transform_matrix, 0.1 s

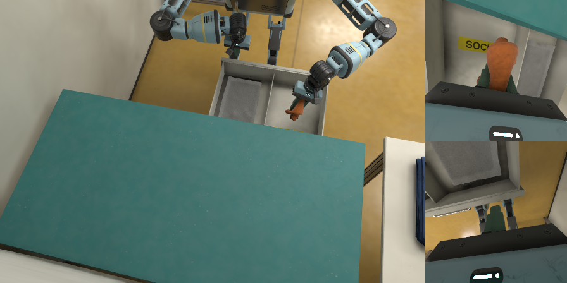R 312 -58 844, -12 -1 -99, -3 -100 2, 0. L 550 238 827, 28 -29 -91, -11 -96 27, 22. Base. Camera 1339 85 2106, -41 -12 -91, -19 98 -4
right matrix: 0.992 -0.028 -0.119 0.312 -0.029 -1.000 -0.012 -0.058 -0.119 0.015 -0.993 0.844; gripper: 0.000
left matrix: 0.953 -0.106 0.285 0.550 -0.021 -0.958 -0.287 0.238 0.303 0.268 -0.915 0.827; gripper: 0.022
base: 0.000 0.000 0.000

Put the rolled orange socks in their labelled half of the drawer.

right matrix: 0.992 -0.025 -0.124 0.295 -0.026 -1.000 -0.010 -0.034 -0.124 0.013 -0.992 0.816
left matrix: 0.960 -0.114 0.255 0.525 -0.015 -0.932 -0.363 0.235 0.279 0.345 -0.896 0.787; gripper: 0.013
